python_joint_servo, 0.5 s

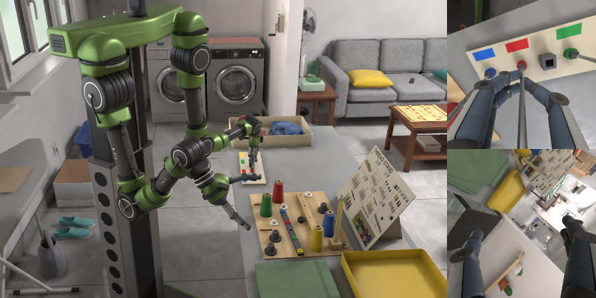R joints 6 5 138 3 -106 -76, 540 -169 1231, 62 61 -50, -20 73 65, 126, tips 0 -75 146, 12 74 147, -12 74 147. L joints 76 -2 96 -19 -58 -150, 156 648 890, 0 0 -100, -20 98 0, 0, tips 0 6 145, 12 -8 147, -12 -5 145. Torso joints 763. Base. Camera 1007 -1124 1932, -45 77 -45, 87 50 0
right.servo_j([0.107, 0.093, 2.409, 0.061, -1.852, -1.333])
right.gripper.move(0.126)
right.move_thumb(0.000, -0.075, 0.146)
right.move_index(0.012, 0.074, 0.147)
right.move_middle(-0.012, 0.074, 0.147)
left.servo_j([1.330, -0.036, 1.671, -0.326, -1.011, -2.616])
left.gripper.move(0.000)
left.move_thumb(0.000, 0.006, 0.145)
left.move_index(0.012, -0.008, 0.147)
left.move_middle(-0.012, -0.005, 0.145)
torso.move(0.763)
base.move(0.000, 0.000, 0.000)

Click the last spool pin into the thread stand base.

right.servo_j([0.107, 0.093, 2.408, 0.061, -1.851, -1.333])
left.servo_j([1.329, -0.035, 1.672, -0.326, -1.013, -2.616])
left.gripper.move(0.012)
left.move_thumb(0.000, 0.017, 0.145)
left.move_index(0.012, -0.016, 0.147)
left.move_middle(-0.012, -0.014, 0.146)
